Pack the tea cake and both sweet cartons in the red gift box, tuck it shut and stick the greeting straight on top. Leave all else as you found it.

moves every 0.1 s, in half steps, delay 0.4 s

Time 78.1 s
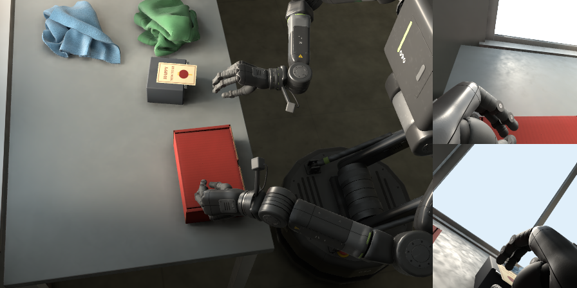C558 R526799486424565499435424499028t515526624i524568625m506569625r490540566l478539559e591773565 L518791404475568569594500534002t514466623i525449626m506449626r490460566l479461559e627757351

R497500508 Lt501498500i499501500m500501500r500500497l501499498
Lt500505502i501498501m501498502r500500497l501499498
Lt500504501r500500497l500500498
Lt500502501m500499500r500499498l500500498
Lt501494499i499503499m500502498l500500499
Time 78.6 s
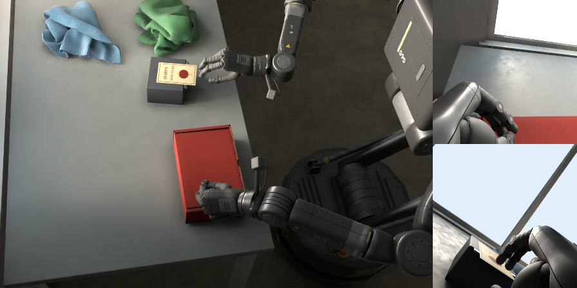C558 R518803501426567504433426504028t515526624i524568626m506569625r490540566l478539559e593770571 L518791404475568569594500534000t515460621i523453624m505453623r490460563l479460557e627757351

Lt502487497i498506498m499505497
R504498498 Lt502487496i498506497m499506497r499499498l500499499
Lt501497499i499502499m500502499r499499497l500499498
Lt500503501i500499500m501498501
Lt500503500r500499500l501500500
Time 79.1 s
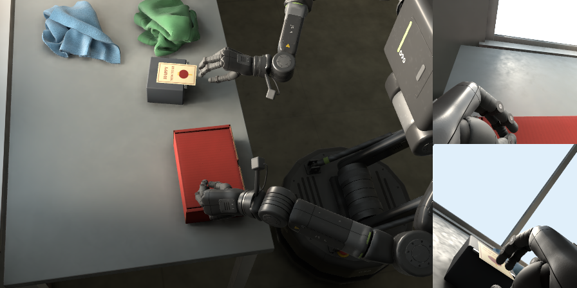C558 R518803501426567505433426504028t515526624i524568626m506569625r490540566l478539559e593769571 L518791404475568569594500534000t515463623i524452625m506452624r491459559l479460554e627757351

Lt500501500r500500502l500501501
Lt500498499i499502499m500501499r500500503l500501502
R494498501 Lt501491497i498505498m500504498r500500502
R480498504 Lt501487496i498506498m499506497r500499499l500499500
R467498505 Lt501496499i500502499m500502499r500499497l501499498
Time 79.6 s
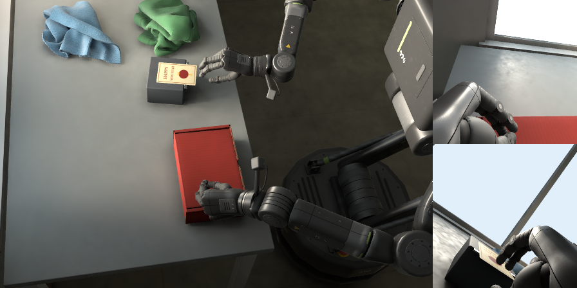C558 R518803501426567505433426504028t515526624i524568626m506569625r490540566l478539559e593770571 L518791404475568569594500534000t515462623i523451625m506452624r490458557l479459552e627757351

R463498505 Lt500502501i501500500m500499501
R466498503498498500500t500504500i500494500m500496500 Lr500501500l501500500
R470496501 Lr500501502
R480498502t500504500i500494499m500496500 Ll500501502
R492498501t500504500m500496500 Lt501494498i499503499m500503498r500500502l500501502
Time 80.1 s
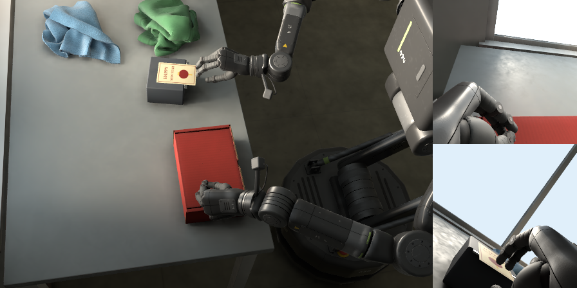C558 R516803501426567505433426504028t515526624i524568626m506569625r490540566l478539559e592769571 L518791404475568569594500534000t515460622i523452625m506453623r490458559l478459553e627757351

R498498502t500501500i500499500m500499500 Lt501488496i498506498m499505497r500499500l500500501
Rt500503499i499498500m500499499r500500499 Lt501491497i498505498m499504498r500499498l500499498
Rt500501500i500499500m500498500r500501500 Lt500501500i499500500m500499500
Rt499503500i500496500m500496500r500501500 Lt500502501m501499501
Rm500497501r500500501 Lr500500501l501500501
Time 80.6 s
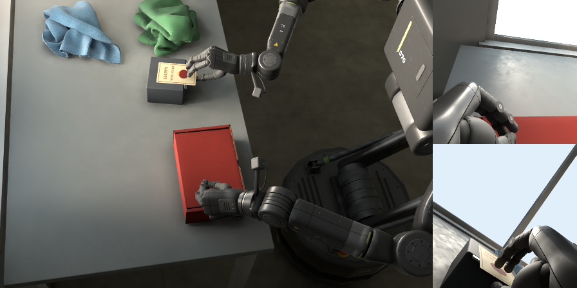C558 R508803502426567503433426504017t515531624i524561625m506564625r490540566l478539559e591769569 L518791404475568569594500534000t515462623i524452625m506452624r490458559l478460554e627757351

Rt500503500i500496500m500496500 Lr500501502l501501502
Rt500503500i500495500m500496500
Rt500503500i500495500m500495500 Lr500501501
Rt500503500i500495500m500495500 Lr500500501l500500501
Rt500504500i499500500m500498500
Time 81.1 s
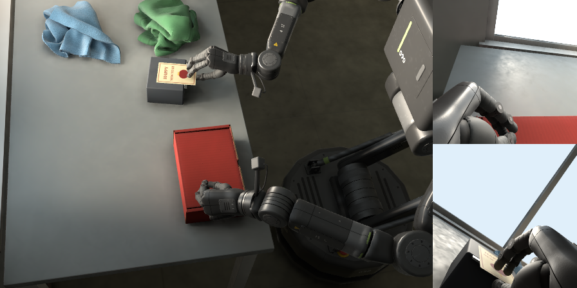C558 R508803502426567503433426504010t515534624i524558625m506560625r490541566l479539559e591769569 L518791404475568569594500534000t515462624i523451625m506452625r490458558l478459552e627757351

Rt500503499i499497499r500500499
Rt501509497i499495498m500497498r500500498l500500499
R502490500t501508497m500496498r500500497l500500498e494490501
R504474500t501507498r500500497l501500497
R506452501r500500497
